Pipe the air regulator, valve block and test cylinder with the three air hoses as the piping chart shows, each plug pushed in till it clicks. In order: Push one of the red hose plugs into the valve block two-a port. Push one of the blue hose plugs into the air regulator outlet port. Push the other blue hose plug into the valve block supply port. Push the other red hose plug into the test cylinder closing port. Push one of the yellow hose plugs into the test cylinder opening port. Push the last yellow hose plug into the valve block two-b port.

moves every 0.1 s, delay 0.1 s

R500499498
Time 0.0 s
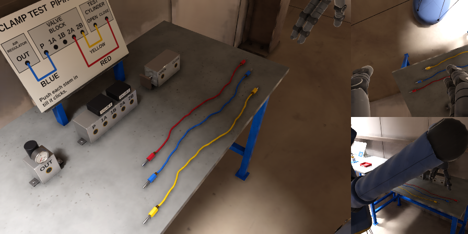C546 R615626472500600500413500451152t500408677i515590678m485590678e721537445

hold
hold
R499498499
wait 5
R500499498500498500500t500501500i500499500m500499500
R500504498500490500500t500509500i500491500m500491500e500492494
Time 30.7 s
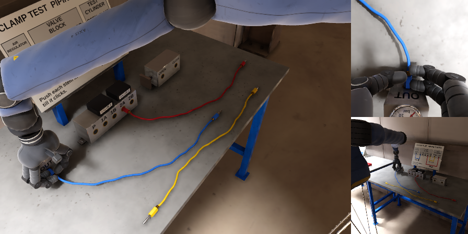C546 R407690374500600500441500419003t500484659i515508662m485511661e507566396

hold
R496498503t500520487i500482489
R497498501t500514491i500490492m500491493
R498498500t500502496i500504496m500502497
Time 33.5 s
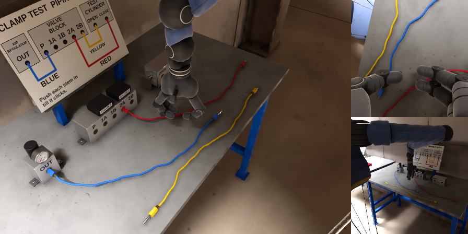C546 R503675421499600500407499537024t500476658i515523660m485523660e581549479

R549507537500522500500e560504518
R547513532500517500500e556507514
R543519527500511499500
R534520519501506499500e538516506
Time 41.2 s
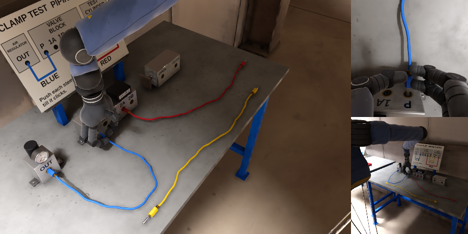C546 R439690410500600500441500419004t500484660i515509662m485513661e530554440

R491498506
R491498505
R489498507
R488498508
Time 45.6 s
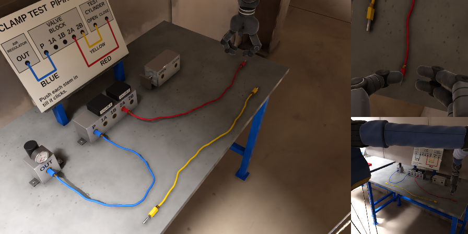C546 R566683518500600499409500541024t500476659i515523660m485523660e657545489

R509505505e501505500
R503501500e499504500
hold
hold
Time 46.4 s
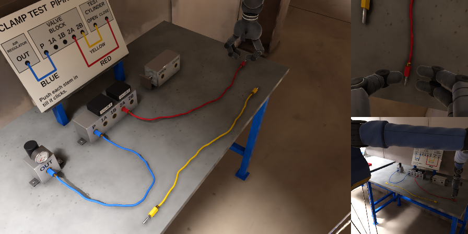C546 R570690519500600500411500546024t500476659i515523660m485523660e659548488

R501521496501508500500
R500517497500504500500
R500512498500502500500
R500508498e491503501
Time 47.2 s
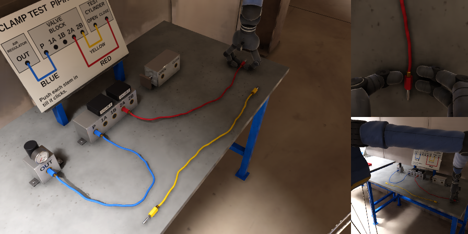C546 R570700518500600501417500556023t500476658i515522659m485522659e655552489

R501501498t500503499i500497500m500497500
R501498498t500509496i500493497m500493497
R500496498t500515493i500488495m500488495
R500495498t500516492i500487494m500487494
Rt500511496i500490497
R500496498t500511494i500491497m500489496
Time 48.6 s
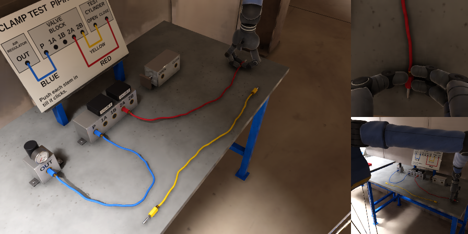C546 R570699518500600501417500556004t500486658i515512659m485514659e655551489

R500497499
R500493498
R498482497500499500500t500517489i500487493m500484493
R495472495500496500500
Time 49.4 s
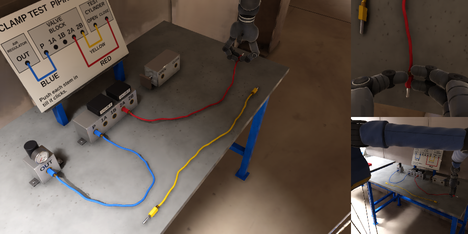C546 R564687514500600501409499541004t500486659i515511660m485514660e656547489

R472491482500473499500
R472493481499473500500
R472495481499473500500
R472497481500473500500e468497502
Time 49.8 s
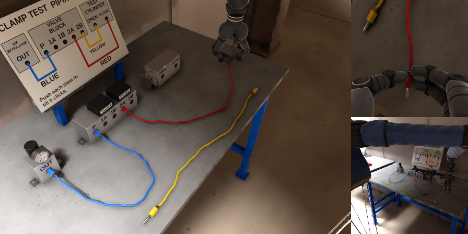C546 R552683507500600500400500502003t500486659i515511660m485514660e646545490

R471498480500472500500e467496501
R471499481500472500500e468498500
R472500482500473500500e470500499
R472501482500473500500e467500499
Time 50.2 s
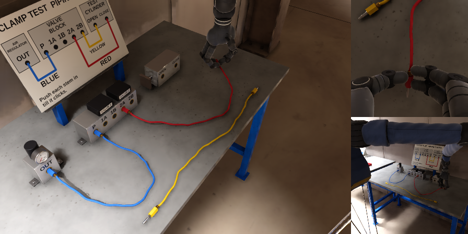C546 R540683499500600500408500462003t500486659i515511660m485514660e633543490

R471501483500473500500e466501498
R469502486500474500500e464499496
R465508492500478500500
R462512498500484501500
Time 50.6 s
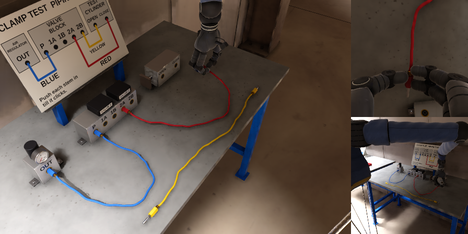C546 R527684493501600500429501429003t500486659i515511660m485514660e619542489

R469513505500491501500
R480510508
R491505505
hold
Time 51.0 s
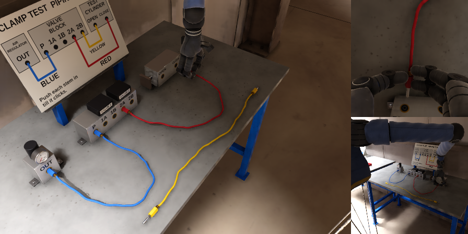C546 R514690495500600500441500419003t500486659i515511660m485514660e606545487

hold
R501497499501500500500
R500498500
R497496503501499501500
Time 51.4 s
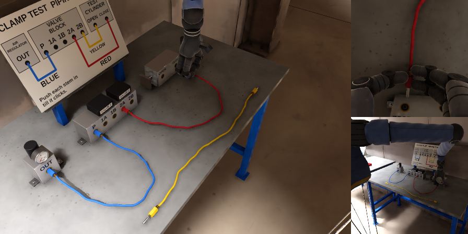C546 R513690495500600500441500419003t500486659i515511660m485514660e605546486

R495494507502498502500
R494494508
R494497505
R493498503
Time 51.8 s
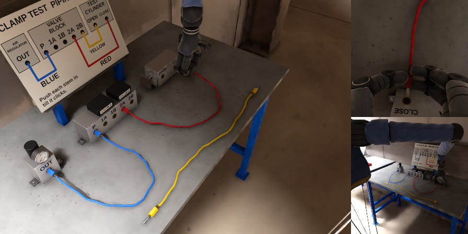C546 R511689498498600502443501418003t500486659i515511660m485514660e605545486

R493498504
R493499505
R494500504e489502497
R493498505501500501500
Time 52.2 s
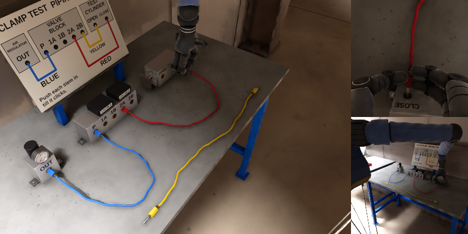C546 R508690500498600502443501418003t500486659i515511660m485514660e602546486

R493497504
R492497505
R490498506500501500500
R490498506
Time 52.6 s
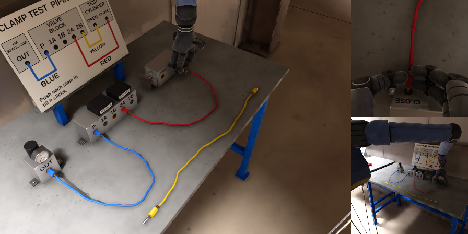C546 R506690502498600502443501418003t500486659i515511660m485514661e599546485

R489497506500501500500
R488496507
R489497507500501499500
hold
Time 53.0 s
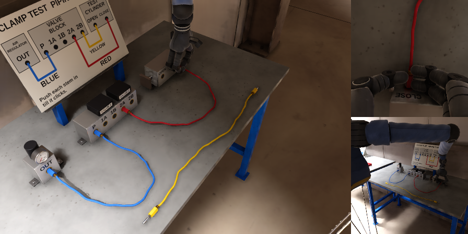C546 R503690504499600502442501418003t500486659i515511660m485514661e596547484

hold
R496497503t500519487m500483491
R498498501t500512491i500491494m500489494
R499498500t500500498i500503498m500500498
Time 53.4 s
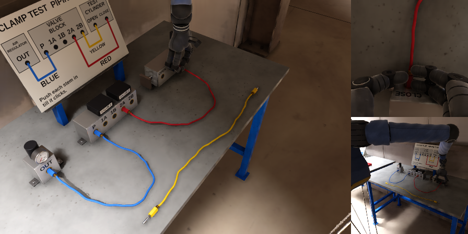C546 R503690504499600502442501418003t500486659i515511660m485514661e595547484

R499498500t500491499i500510500m500508499
R500497499t500489500i500512500m500509500
R501495497t500489501m500510501
R503484495t500496500i500504500m500509501
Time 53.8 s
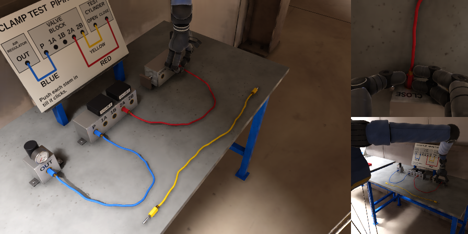C546 R503690504499600502442501418016t500479658i515519660m485517659e596547484

R509473491499501500500m500506501
R522468484499503500500t500501500m500501500e525483508
R536471478500507500500m500498500
R539478477500515500500m500497500
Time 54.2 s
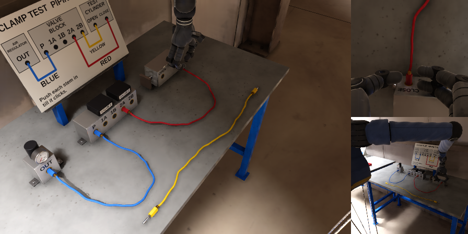C546 R508682501499600501441500420026t500475658i515523660m485526660e603541486

R537487478499522499500e535500507
R534493480499526499500e529502503
R532494481499527499500e530504504
R533494482499527500500
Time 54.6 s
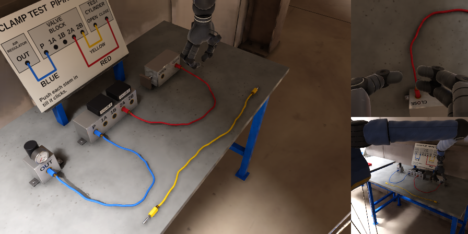C546 R523675492499600502420500439025t500476659i515523660m485523660e620539489

R535496484499527500500
R536496486499527500500e533503502
R535496487499527499500
R535497489499527499500
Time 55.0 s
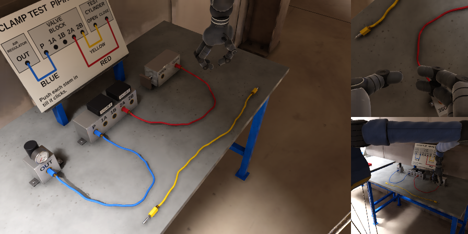C546 R538674486499600502403500475024t500476659i515523660m485523660e635540490

R536500491499526500500
R536502492500526500500
R536504493500527500500
R535507492500527500500e531505496
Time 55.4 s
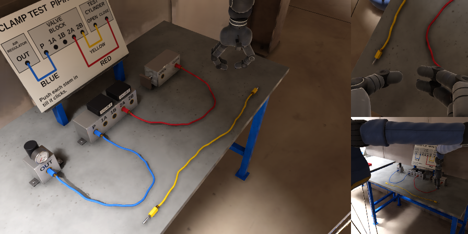C546 R553674483500600501401500514024t500476659i515523660m485523660e650542490

R534510490499526500500
R533516488499523500500
R533520488500519500500
R527518489500512500500
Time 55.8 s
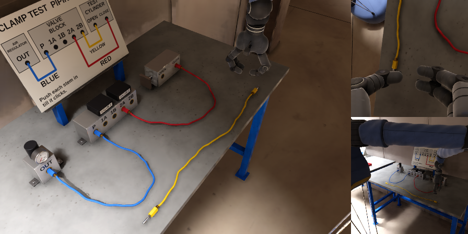C546 R567679479500600501414500550024t500476659i515523660m485523660e663545488

R520513491
R510506495
hold
R500499498
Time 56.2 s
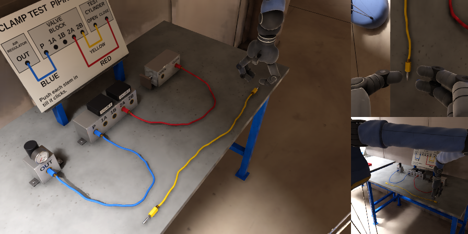C546 R576686476500600501419500559024t500476659i515523660m485523660e670547486

hold
R500499498
R498505495
R497512491
R497518491e487504503
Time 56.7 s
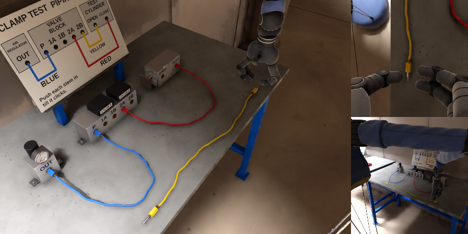C546 R576687476500600500419500559024t500476659i515523660m485523660e669548486

R498521493e486507502
R498520496500501500500e490510501
R501518498e494507501
R501513499
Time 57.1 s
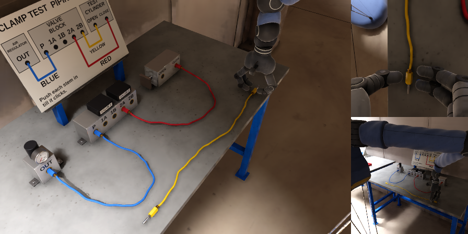C546 R574696473501600500420500559024t500476659i515523660m485523660e663550487

R500508499
hold
R500501498i500500501
hold
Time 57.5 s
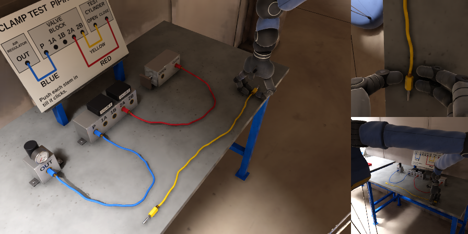C546 R575700473500600500420500560024t500476658i515523659m485522659e662552488

Rt500501499i500499500m500499500
Rt500504498i500497499m500496499
R501498498t500510496i500492497m500492497
R501495498t500515493i500488495m500487495
Rt500515493i500487495m500487495
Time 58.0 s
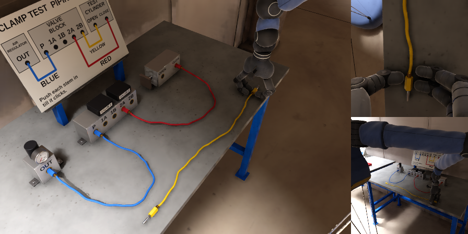C546 R574700473500600500420500560016t500480656i515519658m485519658e662552488

Rt500511495i500490496m500489496
Rt500512494i500491497m500488496
R500498499t500513493i500490496m500487495
Rt500514492i500489496
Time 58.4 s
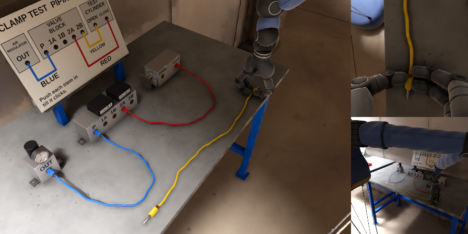C546 R575699473500600500420500560005t500485656i515513657m485515658e663552487

Rt500515491i500489495m500486494
Rt500516491i500488495
Ri500488494m500485493
hold
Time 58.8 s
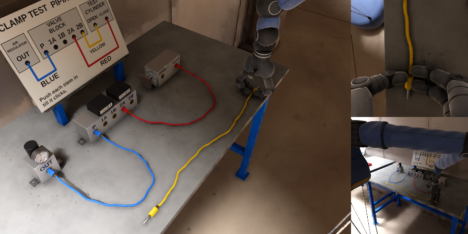C546 R575699473500600500420500560004t500486657i515512659m485514659e663551487

Rt500517490i500487493m500484493
hold
R500497498
R500493498
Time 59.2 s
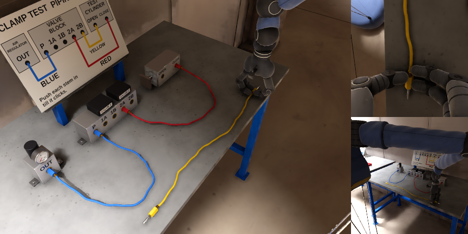C546 R575699473500600500420500560004t500486658i515511660m485514660e663551487

R497482499500499500500t500518488i500486492m500483491
R492471499500496500500
R479469498500488500500
R467474497500479499500
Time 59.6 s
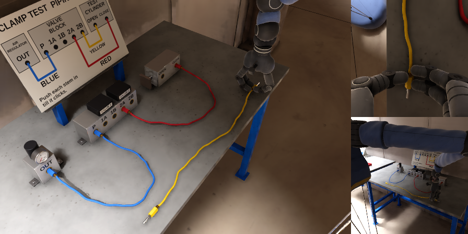C546 R573692473500600500418500558003t500486659i515511660m485514660e664549487

R460481497500473499500e461493506
R460487498500472500500e462492505
R461491498500472500500e461493504
R462495497500472500500
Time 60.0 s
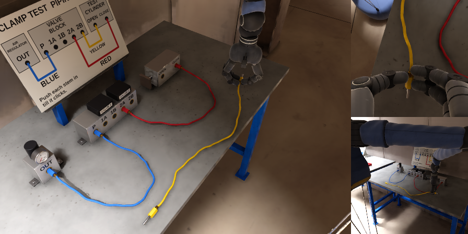C546 R558684473500600500403500526003t500487659i515511660m485514660e651546489

R461495497500471500500
R461497497500471500500
R461499497500472500500
R461500498500472500500e459497497
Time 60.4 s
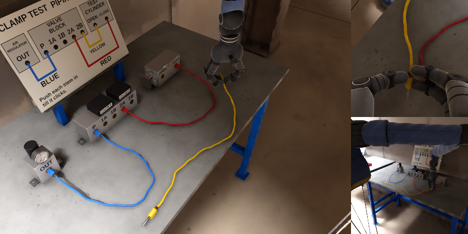C546 R541683472501600500401500484003t500487659i515511660m485514660e633545490

R461500498500472500500e459496497
R460500498501472501500e458496495
R461503499501472501500
R460501502500472501500
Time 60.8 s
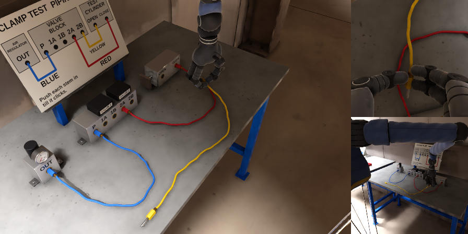C546 R524684471501600500416501445003t500487659i515511660m485514660e615543489

R459508505500477500500
R457511510500484500500
R466512511500491501500e464507490
R478511511501497501500e476508493
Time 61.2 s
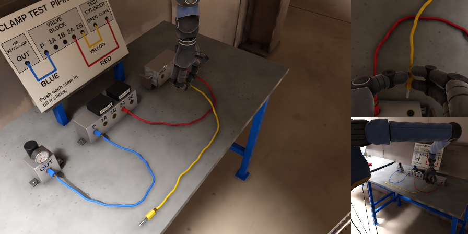C546 R506687474501600500439500421003t500487659i515511660m485514660e598545485

R490504507
hold
hold
hold
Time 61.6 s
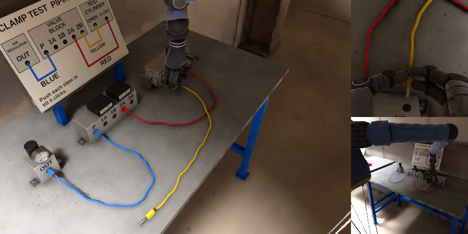C546 R500690478501600500441500419003t500487659i515511660m485514660e592546483

R500500498
hold
hold
R500499498
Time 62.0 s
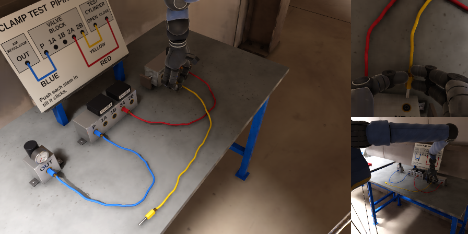C546 R500691478500600500441500419003t500487659i515511660m485514660e592546483

hold
hold
hold
R499496502500497500500
R497493505500496500500
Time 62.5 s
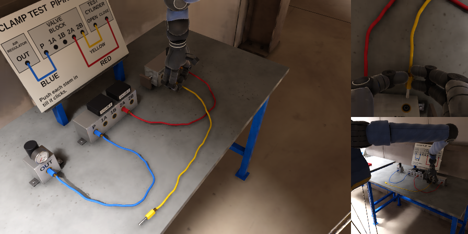C546 R500691478500600500441500419003t500487659i515511660m485514660e592546483

R494494506500497500500
R493496505
R493498504
R493498504
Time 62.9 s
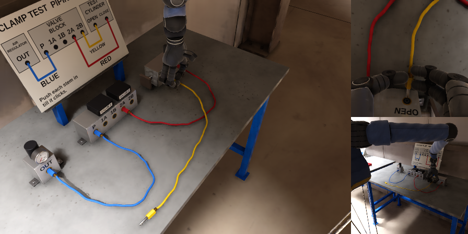C546 R498689480500600500445500417003t500487659i515511660m485514660e590545482

R494499505
R494499505
R493500504
R493499504
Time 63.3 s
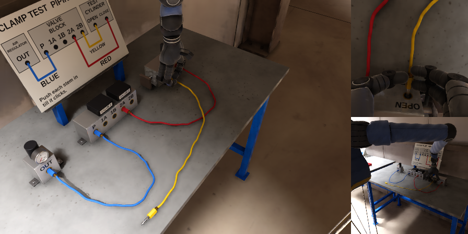C546 R495689483500600500445500417003t500487659i515511660m485514660e588546481

R492498504
R491498506500501501500
R490498506
R490497506500501500500
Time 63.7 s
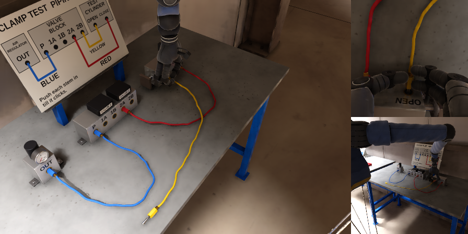C546 R493690484500600500444500417003t500487659i515511661m485514660e586547480

R489497507500502500500e486502495
R489497507e487501495
R492497505
hold
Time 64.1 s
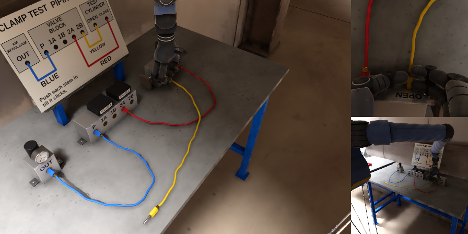C546 R490690486501600499443500418003t500487659i515511661m485514660e583547479

hold
hold
R497498502i500486491
R498498501t500511492i500492494m500488494
R499498500t500499498i500503497m500499497
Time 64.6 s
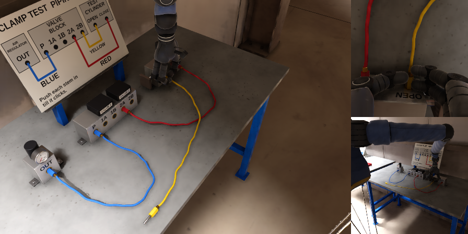C546 R490690486500600500443500418003t500487659i515511661m485514660e583547479

R500498499t500490501i500510499m500507499
R501498499t500489502i500511500m500509500
R503496497t500490501m500509501
R505484494t500496500
